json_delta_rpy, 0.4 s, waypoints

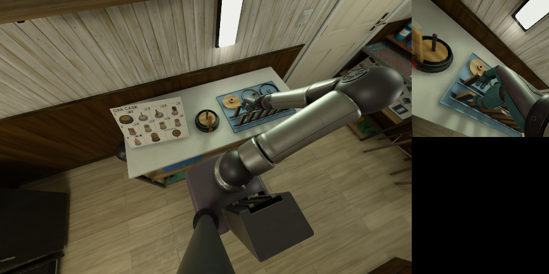R 406 -292 205, -1 0 -100, 100 -1 -1, 23, tips 15 27 125, 24 65 125, 7 66 125, -10 40 66, -21 40 60. Base. Camera -2 130 919, 41 -15 -90, -35 -94 0

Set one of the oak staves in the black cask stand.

{"arm": {"position": {"x": 1.3, "y": -8.1, "z": -39.1}, "rotation": {"roll": 0.3, "pitch": -0.7, "yaw": 0.8}, "thumb": {"thumb_x": 0.1, "thumb_y": -0.5, "thumb_z": 0.0}, "index": {"index_x": 0.0, "index_y": -0.5, "index_z": 0.7}, "middle": {"middle_x": 0.0, "middle_y": -0.1, "middle_z": 0.0}, "ring": {"ring_x": -0.1, "ring_y": 0.1, "ring_z": -0.4}, "little": {"little_x": 0.3, "little_y": 0.0, "little_z": 0.0}}, "base": {"forward": 0.0, "left": -0.1, "turn_left": 0.0}}
